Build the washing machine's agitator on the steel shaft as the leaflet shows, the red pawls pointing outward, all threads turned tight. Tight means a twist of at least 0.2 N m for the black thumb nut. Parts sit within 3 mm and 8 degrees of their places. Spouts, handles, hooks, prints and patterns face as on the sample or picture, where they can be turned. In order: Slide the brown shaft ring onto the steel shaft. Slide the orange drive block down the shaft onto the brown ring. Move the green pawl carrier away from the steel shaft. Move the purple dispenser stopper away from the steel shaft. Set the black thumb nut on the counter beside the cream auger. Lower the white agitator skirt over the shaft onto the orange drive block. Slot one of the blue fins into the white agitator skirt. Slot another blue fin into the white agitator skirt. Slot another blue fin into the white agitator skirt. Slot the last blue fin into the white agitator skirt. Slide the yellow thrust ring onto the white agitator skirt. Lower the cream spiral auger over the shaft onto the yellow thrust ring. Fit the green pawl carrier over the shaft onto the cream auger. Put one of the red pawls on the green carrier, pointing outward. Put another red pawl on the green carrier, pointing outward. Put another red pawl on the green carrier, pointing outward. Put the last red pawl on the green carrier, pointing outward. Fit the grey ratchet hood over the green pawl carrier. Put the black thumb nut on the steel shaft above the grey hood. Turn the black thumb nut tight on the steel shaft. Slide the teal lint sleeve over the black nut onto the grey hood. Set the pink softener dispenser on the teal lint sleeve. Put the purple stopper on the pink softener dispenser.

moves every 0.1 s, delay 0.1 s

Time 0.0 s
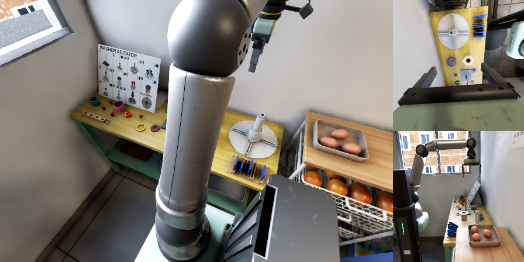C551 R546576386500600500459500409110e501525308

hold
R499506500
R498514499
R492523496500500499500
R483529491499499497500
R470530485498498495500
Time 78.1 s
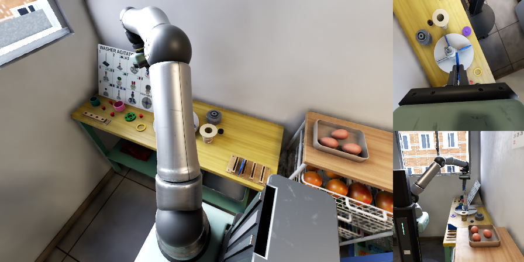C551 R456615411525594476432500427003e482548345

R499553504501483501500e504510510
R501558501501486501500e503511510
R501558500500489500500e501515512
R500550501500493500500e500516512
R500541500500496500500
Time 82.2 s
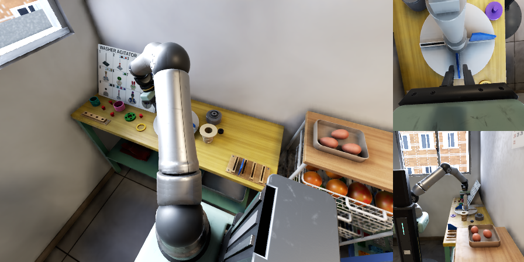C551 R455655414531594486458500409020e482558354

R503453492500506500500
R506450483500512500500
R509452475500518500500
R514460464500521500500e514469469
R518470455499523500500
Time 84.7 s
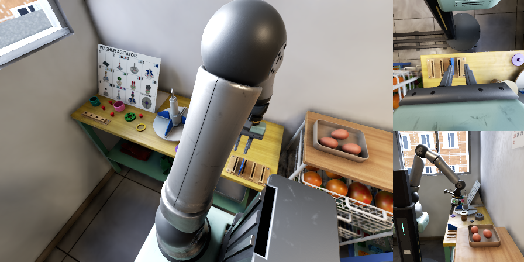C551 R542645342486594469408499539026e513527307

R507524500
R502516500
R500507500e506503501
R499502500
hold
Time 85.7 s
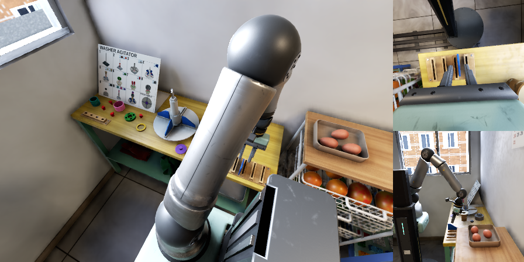C551 R547661342486594469409500542026e523535316

R500521500
R501516500
R501509500
hold
hold
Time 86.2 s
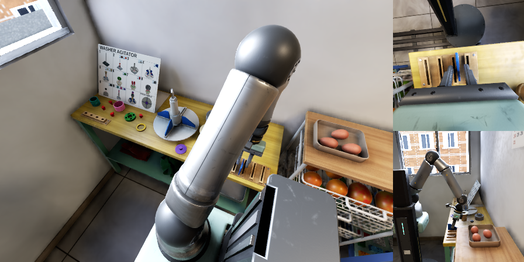C551 R547669342486594469409500542026e526538320

R500500500500500500473
hold
hold
hold
hold
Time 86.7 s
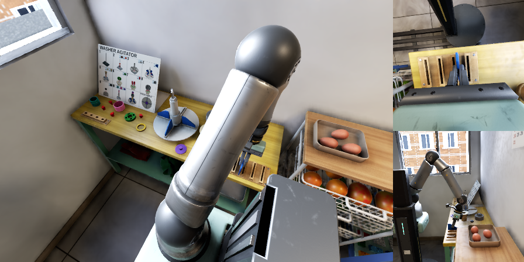C551 R547669342486594469409500542003e526538320

hold
R500491500
R499481501
R498473505
R495469512
R490473524
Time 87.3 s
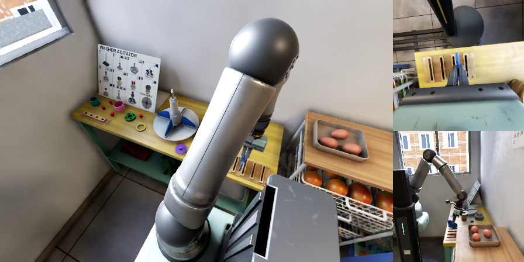C551 R546658344486594469409500542003e521534315

R485480537
R482485547e496506514
R480487551e498509518
R479488552e497510521
R477488551
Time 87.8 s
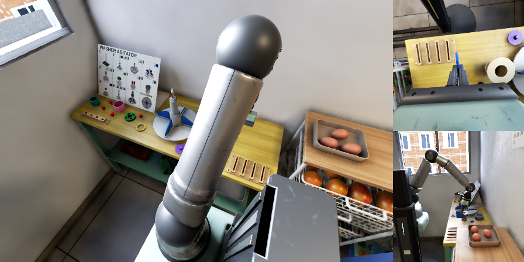C551 R536649369486594469409500542003e518537323

R474488550
R471488549
R467488546
R464487542
R460487538
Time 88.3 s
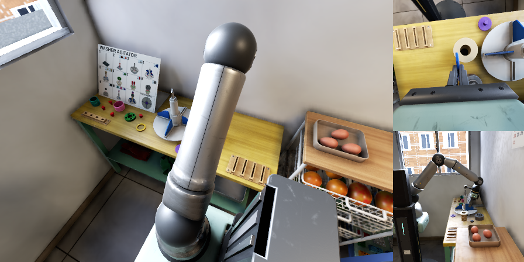C551 R519642396486594469409500542003e512544336

R457488536e486512518
R454488533e486512518
R453488530e482513518
R453489529e480514518
R455491528e480517519
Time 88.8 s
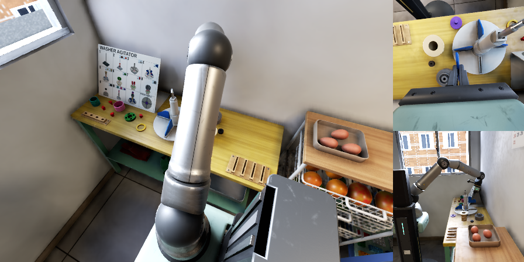C551 R494635414486594469409500542003e503551347

R461500524e483518518
R469512518
R481527512
R490538506
R496540503
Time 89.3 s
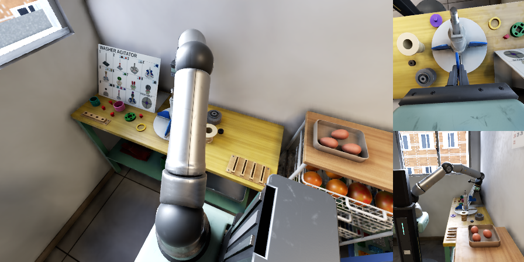C551 R480645423486594469409500542003e496561356

R499536501501499500500
R501527500
R501516500500500500500
R500507499
R500502500
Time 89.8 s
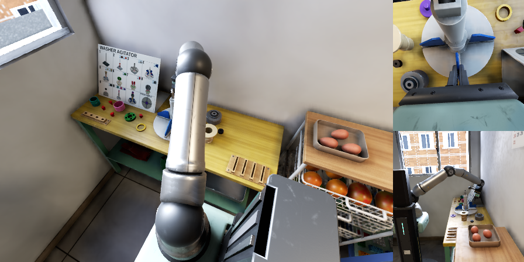C551 R480658423486594469409500541003e496566359

hold
hold
R500505500
R500509500
R500507500
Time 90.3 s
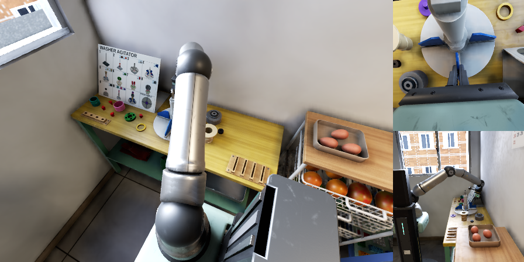C551 R480660423486594469409500542003e496567360

hold
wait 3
R500501500500500501500
R501502500
R501504500
R500505500
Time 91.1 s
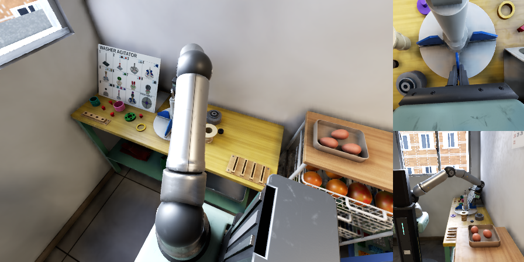C551 R480661423485594469409499542003e497568360

R500507500
R500510500
R500513500
R500510500500500500500
R500507500
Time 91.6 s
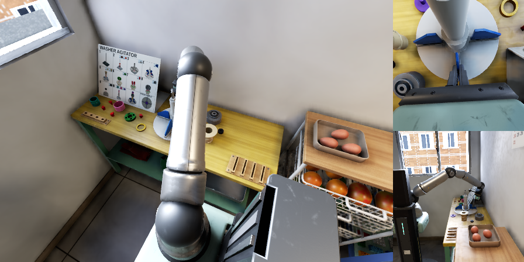C550 R480664423485594469409499541003e497569361

hold
hold
R500504500
R500501500500500500517
R500500500
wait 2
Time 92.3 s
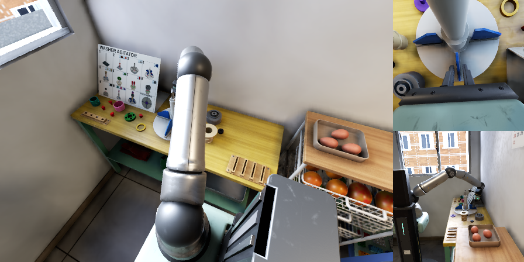C551 R480664423485594468409499541020e496569361

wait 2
R500492500
R500482500
R500474500e503490494
R500469500499499500500
R498460499499496501500
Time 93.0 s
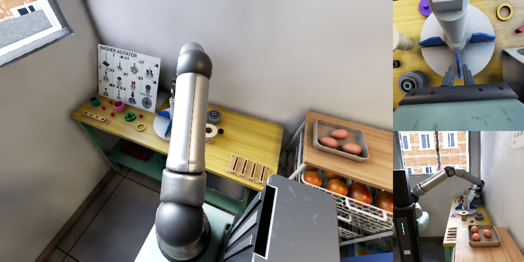C551 R480657423485594469409499541020e497566359

R494454497498492501500
R488451493495483501500
R479452489493474501500
R469461485492470501500
R461472482491469500540
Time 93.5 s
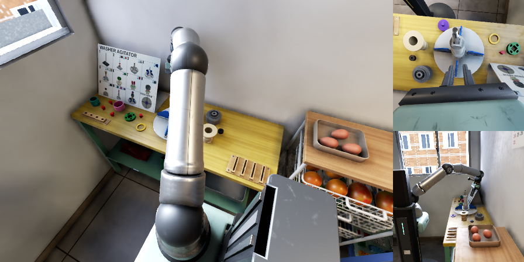C551 R473630419494591458401499512020e489561356

R455486480491469499540
R451498479492470498540
R452509480492472497513
R454518482493473496500
R457526483494473496500e465518502
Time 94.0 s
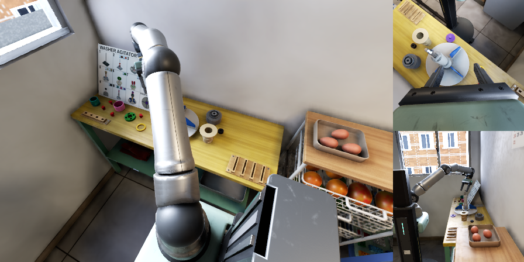C551 R450626410521584449408500461074e473564357

R461532484494473496500
R469540488494472495500
R475546492495472494500
R482550495496475494500
R489549497497480495500
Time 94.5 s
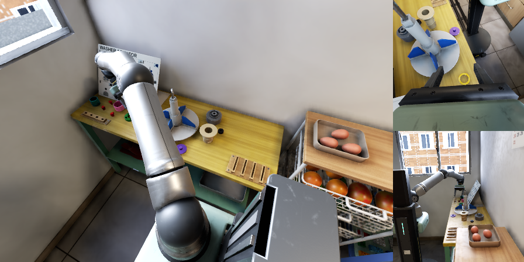C551 R430648402556574462444500417074e450580358

R494544498499487498500
R497537500500494499500
R499526500
R500516500
R500506500
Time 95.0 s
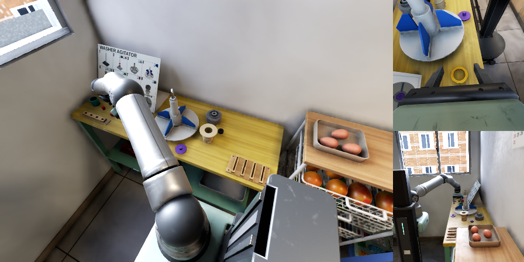C551 R427667402565570471459500409074e445588358

hold
hold
R500500500
R500502500
R500509501
R499515501
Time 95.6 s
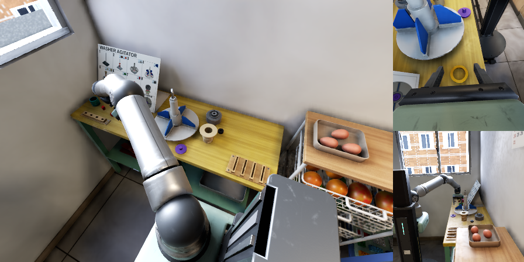C551 R427670402564571471459500409074e444590359

R499516500e501512504
R500513500
R501508500
hold
R500500500
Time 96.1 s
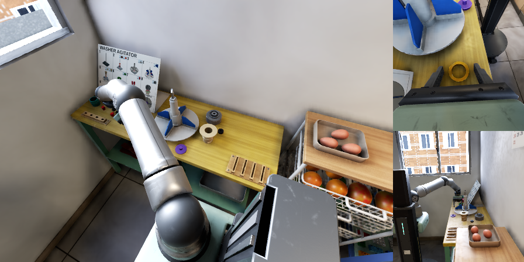C551 R427676402565571471459500409074e444595360

R500500500500500500471
R500500500
hold
hold
hold
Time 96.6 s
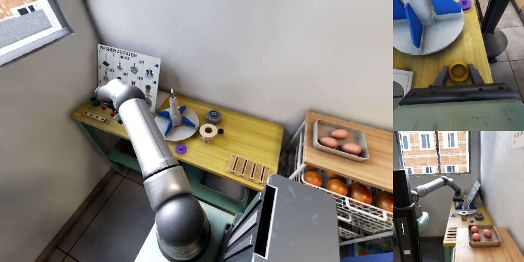C551 R427676402565571471459500409049e444595360

R500500500500500500495
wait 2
R500492500
R501482500
R504470501
R508462501
R514454501
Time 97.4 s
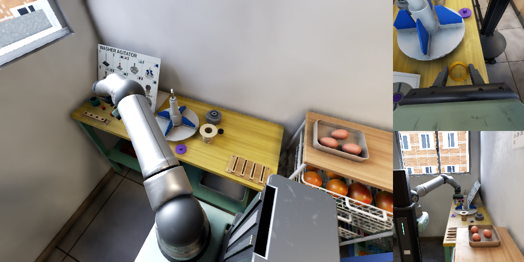C551 R428667402564571471459500409049e446589359

R521450501
R525449502
R526449502e523466492
R527449502
R529450503
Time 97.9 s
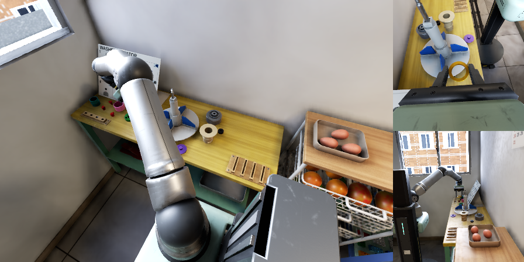C551 R442636403564571471459500409049e458565354

R532453503
R535455503
R537458503
R538462503
R536469503
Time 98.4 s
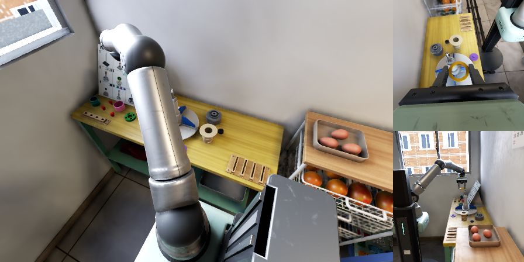C551 R461612405564571471459500409049e469551346

R531478503
R524493503
R518508502e511499501
R510524501e508504505
R504536500e503507508
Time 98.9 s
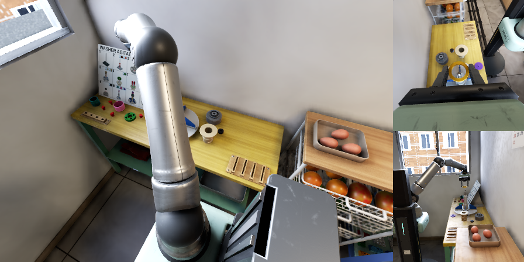C551 R474612406565571471459500409049e476548345

R500539500
R500535500
R499526500
R499516500
R500508500
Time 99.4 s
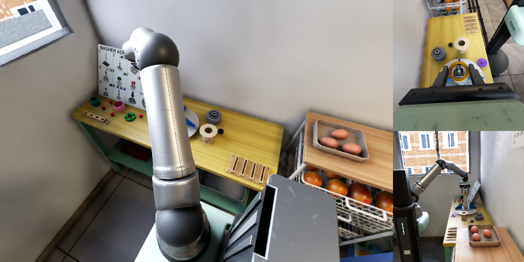C551 R474627405565570471459500409049e475552348

hold
hold
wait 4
R500504500
R500508500499500500500
R500509500
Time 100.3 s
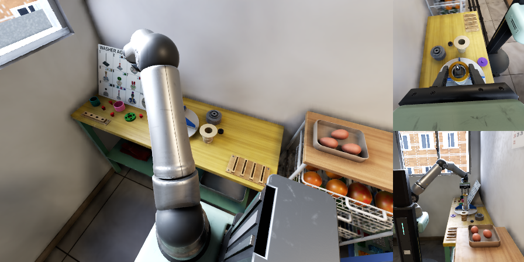C551 R474629405565571471459500409049e475553349

R500507500
hold
hold
R500500500
hold
R500502500
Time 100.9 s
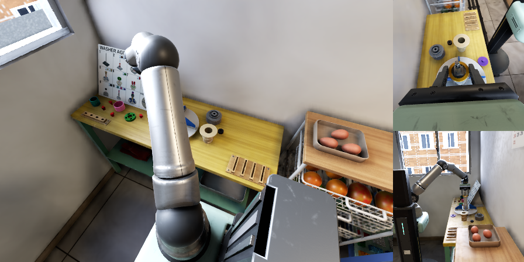C551 R474632405565570470459499409049e475554350

R500510500
R500519500
R500530500
R500536500e501516512
R500532500
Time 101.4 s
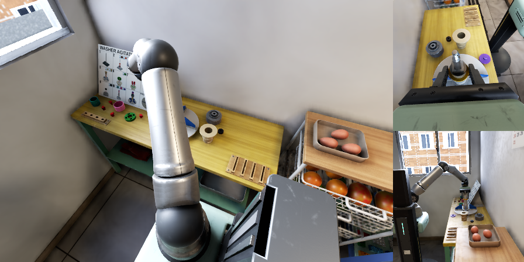C551 R474642405565570470459499409049e474557353

R500524500
R499516500
R500511500
R500505500
hold
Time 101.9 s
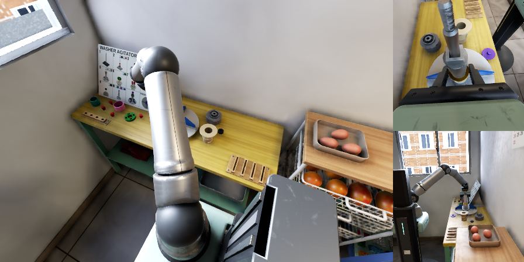C551 R474652406565570470459500409049e474563357

hold
R500501500500500501519
hold
R500499500
hold
hold
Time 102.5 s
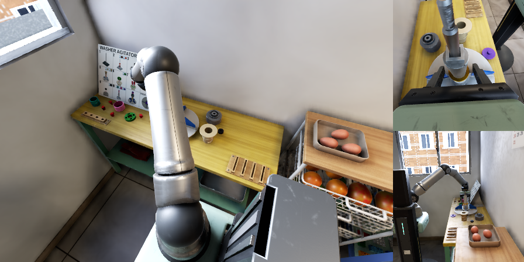C551 R474653405564571470459499409068e474563357

hold
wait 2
R500491500
R500480500
R500468500501500503500
R500459500503500507500
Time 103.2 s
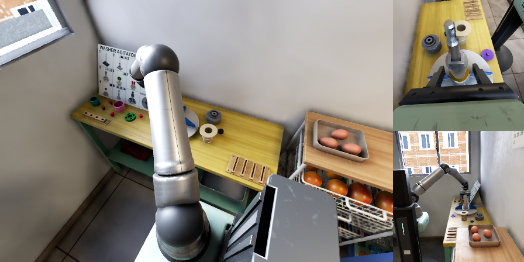C551 R474648406564571470459499409068e474561355

R504453497505500511500
R510454494506500514500e527462468
R522466488507500516500
R533481481507500516500
R541496476508500517500
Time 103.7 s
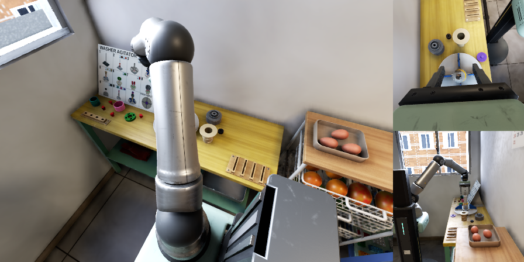C551 R479626403547586478459499409068e486542339

R545508474508500519537
R545520474507500518500
R542529476507500517500
R538536479507500516500
R533540481507501514500e526501490
